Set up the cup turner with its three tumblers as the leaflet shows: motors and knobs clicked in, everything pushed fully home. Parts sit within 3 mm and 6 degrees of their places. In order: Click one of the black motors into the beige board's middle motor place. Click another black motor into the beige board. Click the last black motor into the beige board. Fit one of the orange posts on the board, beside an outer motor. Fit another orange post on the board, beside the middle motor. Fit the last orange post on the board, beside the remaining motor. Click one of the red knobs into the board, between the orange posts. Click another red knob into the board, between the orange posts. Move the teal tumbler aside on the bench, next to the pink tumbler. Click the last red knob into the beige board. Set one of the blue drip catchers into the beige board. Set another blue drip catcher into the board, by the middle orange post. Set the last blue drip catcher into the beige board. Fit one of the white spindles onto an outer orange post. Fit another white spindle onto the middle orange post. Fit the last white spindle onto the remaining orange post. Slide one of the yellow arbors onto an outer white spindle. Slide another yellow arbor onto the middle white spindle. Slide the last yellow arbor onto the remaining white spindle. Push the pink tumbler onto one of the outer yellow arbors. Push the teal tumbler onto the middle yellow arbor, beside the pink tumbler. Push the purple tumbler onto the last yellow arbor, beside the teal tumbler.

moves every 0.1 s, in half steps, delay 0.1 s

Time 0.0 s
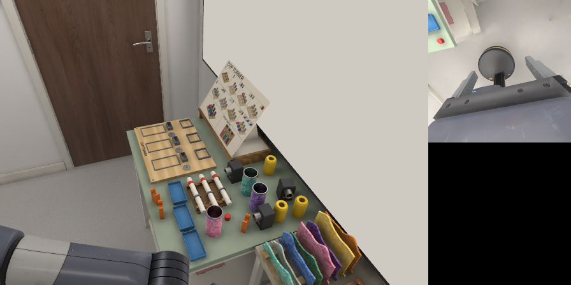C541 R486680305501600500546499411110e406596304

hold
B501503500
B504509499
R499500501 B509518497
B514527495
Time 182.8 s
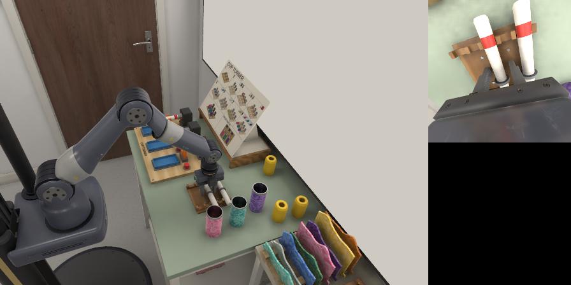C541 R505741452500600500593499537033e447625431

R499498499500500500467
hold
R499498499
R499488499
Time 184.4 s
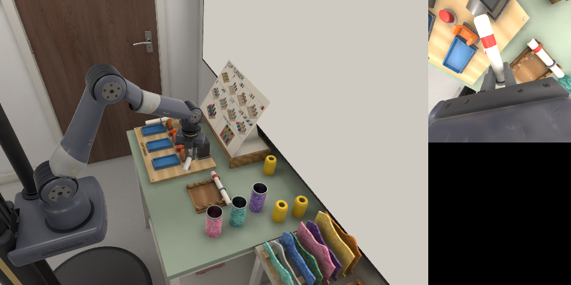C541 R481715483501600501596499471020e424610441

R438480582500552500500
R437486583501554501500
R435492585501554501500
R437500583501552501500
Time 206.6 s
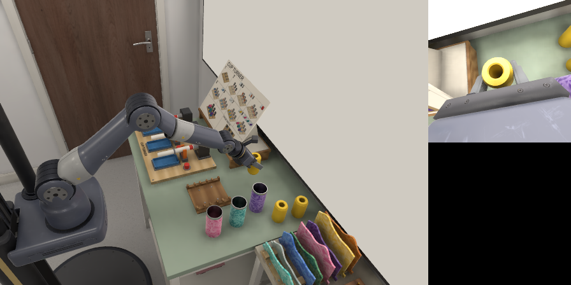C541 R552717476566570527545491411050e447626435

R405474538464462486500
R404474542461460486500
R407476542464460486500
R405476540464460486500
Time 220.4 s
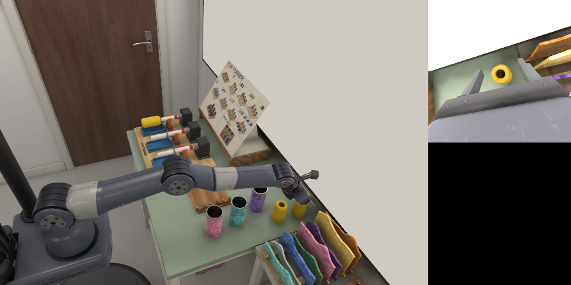C541 R597717431560576525537501407079e480663400

R497498500
hold
R497498500
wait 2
R497502500
R496506502
R494514503
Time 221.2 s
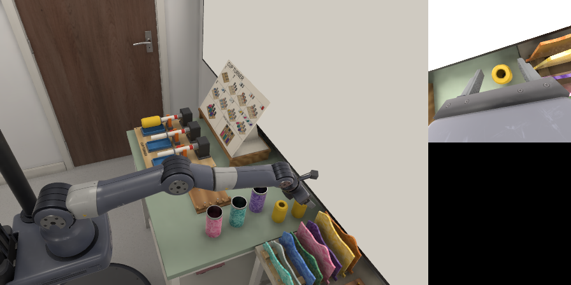C541 R597718431560576525537501407079e479663401

R494522503
R497534503
R497544500
R499536499
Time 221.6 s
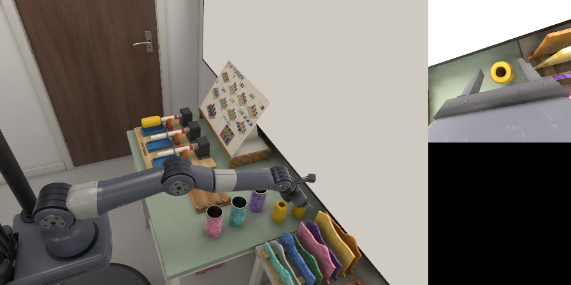C541 R597725432560576525537501407079e480666401

R499522499
R499510499
hold
hold
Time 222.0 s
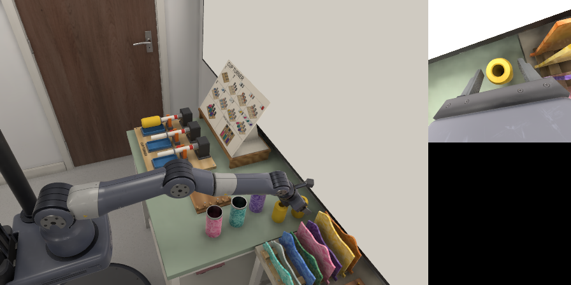C541 R597729432560576525537501407079e480667401

hold
R497498500500500500460
R497498500500500500460
R499498499500500500460
R499498499500500500460
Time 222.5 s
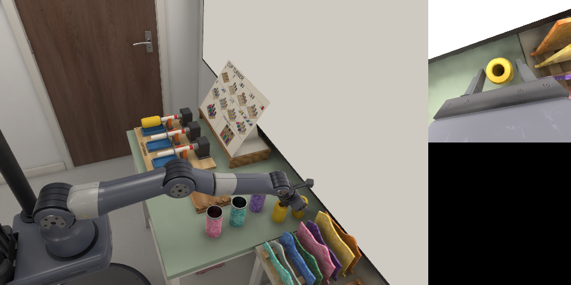C541 R597729432560576525537501407059e480667401

R499498499500500500460
R499498499500500500460
R499498499500500500490
R497498500500500500490
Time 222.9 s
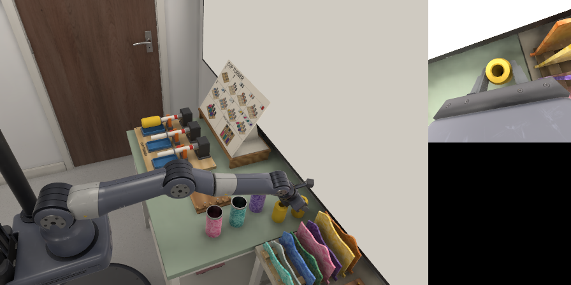C541 R597729432560576525537501407049e480668401

R497486500500500500490
R499468499
R493452502499498499500
R483448509494492500500
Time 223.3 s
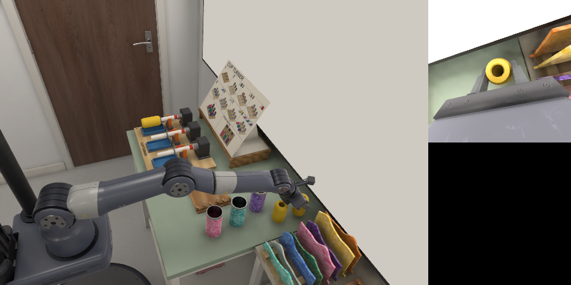C541 R597723432560576525538501407049e480664401

R470454527487484502500
R451468544479476502500
R436478558473468502500
R426478565469464504500
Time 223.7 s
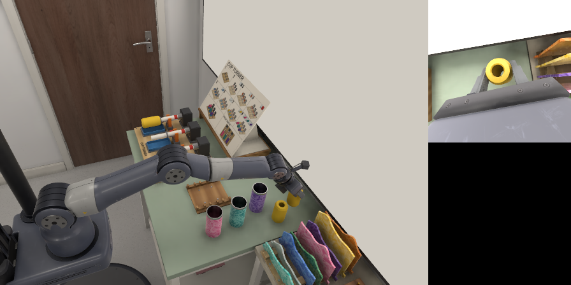C541 R587716441555580524553489416049e475652406

R418476571466460504500
R418476571466460504500
R416478570465458503500
R415480565465458503500
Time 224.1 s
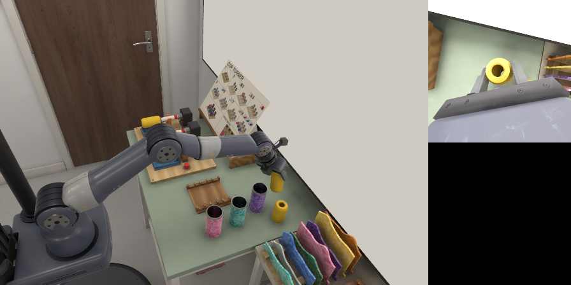C541 R570712456546587517576471441049e466641415

R410482561465458500500
R409486554467458497500
R404488550470458497500
R404490547470458497500
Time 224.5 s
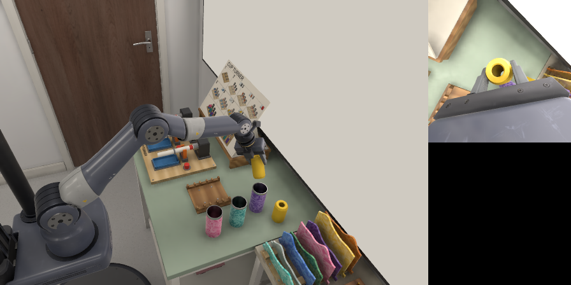C541 R549709470544589509588459478049e455630423

R406490549469458496500
R404490550469456496500
R401492548470456494500
R400494543471458493500
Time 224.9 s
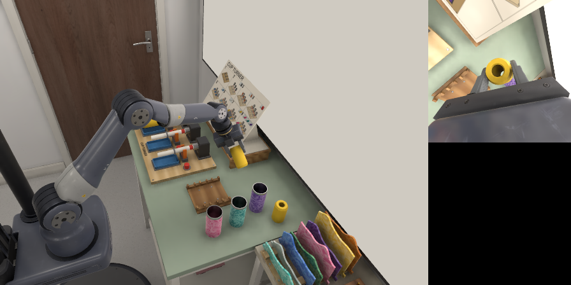C541 R529707481546589502587454517049e443622428

R400496538473458491500
R398500534473458491500
R398502531474460490500
R398502531477462490500
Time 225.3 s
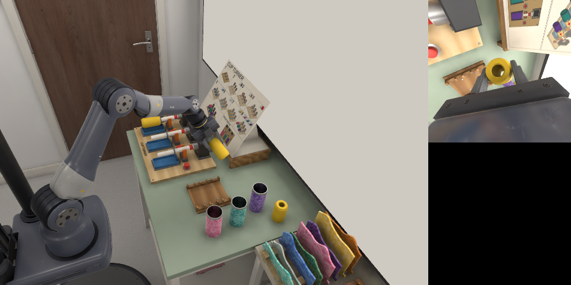C541 R506708489552585499573456553049e430616432

R396502529477460490500
R396502529477458490500
R398504528477460490500
R398504528477462490500
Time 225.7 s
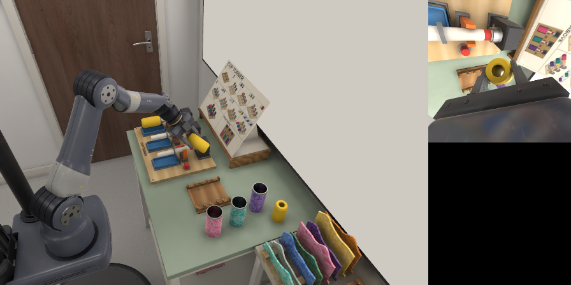C541 R484709496560580502548462579049e418612434

R395508525478462488500
R396510521481462485500
R396510518483462487500
R394512517483462487500
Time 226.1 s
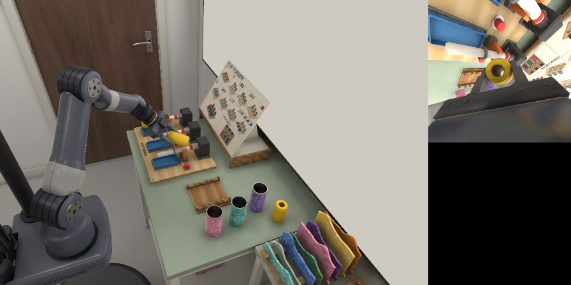C541 R461711502566574508520472594049e406610437

R394514514484464485500
R394514514484464485500
R394514517484464488500
R396514518484464488500
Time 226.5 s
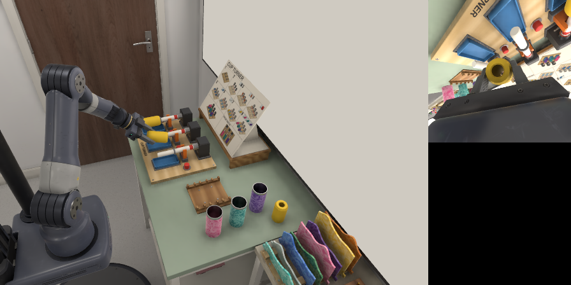C541 R437714506571568518490484598049e394611439

R400512516485466486500
R410512512487470488500
R428520510490474490500
R452532507493482493500
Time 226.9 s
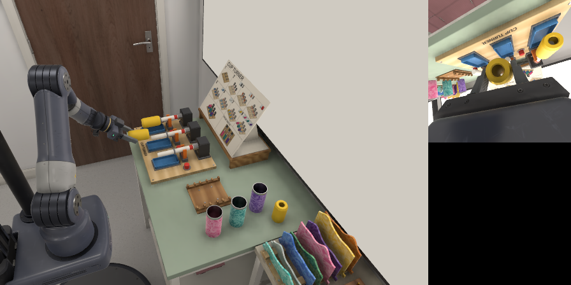C541 R417718509572564528467496594049e384613442

R479542505494490497500
R499548504
R516536504
R523516508
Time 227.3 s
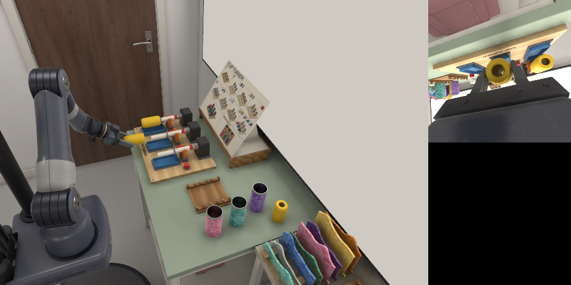C541 R416727511571564529462499593049e382619448

R521502506
R513498504
R507498501
hold
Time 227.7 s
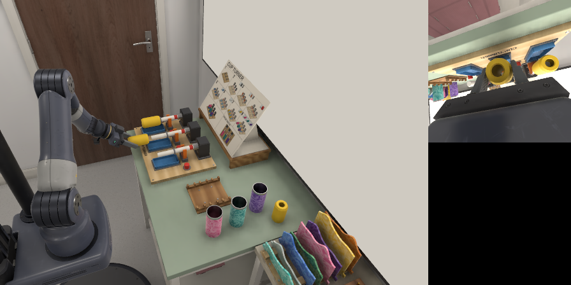C541 R419727512571564529462499593049e384620449

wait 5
R501498499
R503498497
hold
hold
R501500499
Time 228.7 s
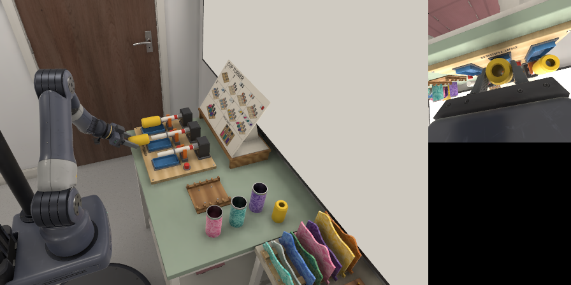C541 R419727512571564529462499593049e384619449

hold
hold
R503498500501502499500
R507498501
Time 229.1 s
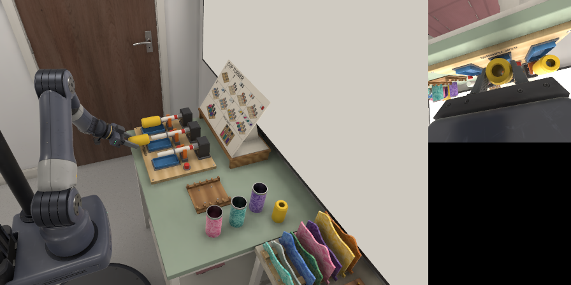C541 R420727512571564529463499593049e384620449

R511500502
R513500504
R519498506501500501500
R523498508
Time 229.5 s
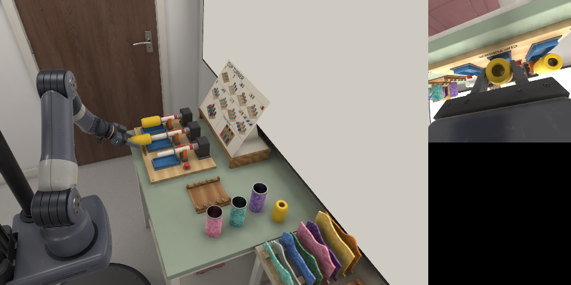C541 R423728514572564529463498593049e386620450

R532498510
R539498514
R545498517
R546498515
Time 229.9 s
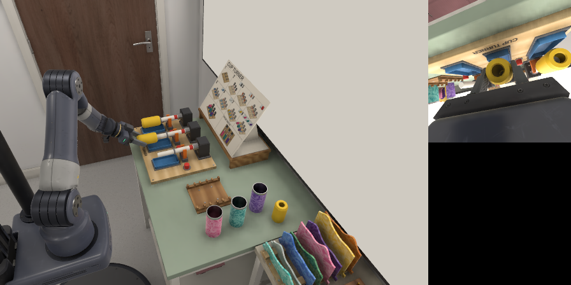C541 R431728517571564529463498593049e391621451

R542498514
R533498511
R524498509
R519498506
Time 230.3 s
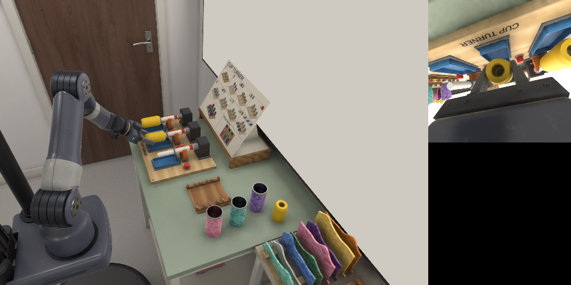C541 R438727520571563529463498593049e395623452

R513498504
R508498500
hold
R507500501
hold
